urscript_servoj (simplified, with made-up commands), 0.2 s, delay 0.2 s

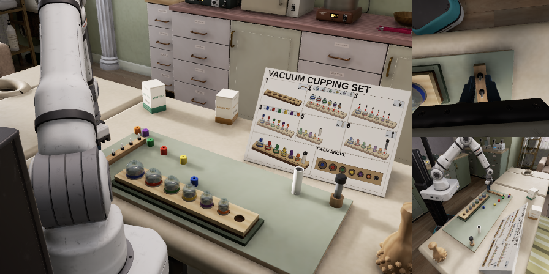R joints -26 45 106 0 29 47, 530 226 57, 0 0 -100, 36 93 0, 19. Torso joints 518. Base. Camera -394 -309 698, 86 18 -48, 21 -98 1
servoj([-0.4487, 0.7822, 1.8515, -0.0057, 0.5079, 0.8256])
rq_move(211)
set_torso([0.518])
set_base([0.000, 0.000, 0.0000])

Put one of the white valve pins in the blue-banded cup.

servoj([-0.4488, 0.7816, 1.8508, -0.0056, 0.5101, 0.8255])
rq_move(255)
